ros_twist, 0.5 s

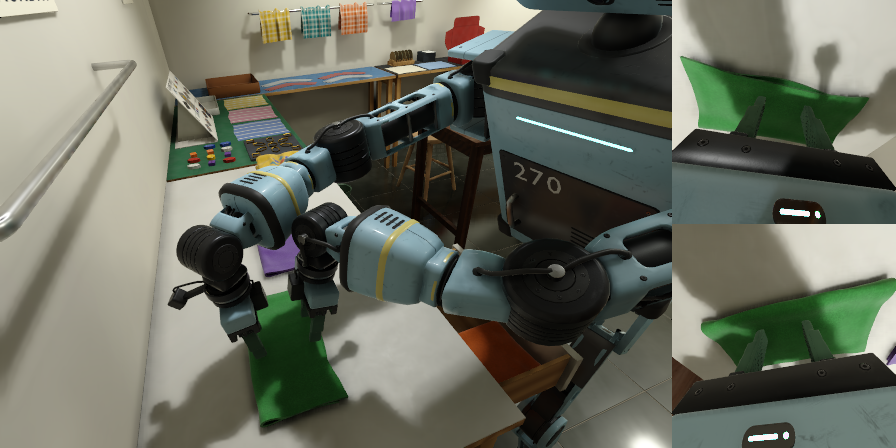R 641 -154 837, -14 3 -99, -16 -99 -1, 50. L 542 -137 835, 17 -3 -98, 16 99 -1, 51. Base. Camera 680 276 1349, -37 -74 -56, -88 47 -5

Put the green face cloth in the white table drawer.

right_twist: {linear: {x: 0.002, y: -0.005, z: -0.057}, angular: {x: 0.00, y: 0.00, z: -0.03}}
right_gripper: {position: 0.050}
left_twist: {linear: {x: 0.010, y: -0.003, z: -0.057}, angular: {x: 0.00, y: 0.00, z: -0.04}}
left_gripper: {position: 0.051}
cmd_vel: {linear: {x: 0.000, y: 0.000}, angular: {z: 0.000}}
